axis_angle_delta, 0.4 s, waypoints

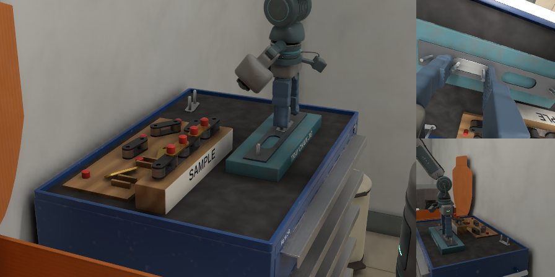R 447 -147 56, 0 -1 -100, 9 100 -1, 58. Base. Camera 176 1174 558, 29 -88 -38, -95 -32 1

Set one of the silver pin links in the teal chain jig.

position: 0.0 0.1 0.0; rotation: 0.16 0.98 0.08 0.2; gripper: 7.2
base: 0.0 0.0 0.0
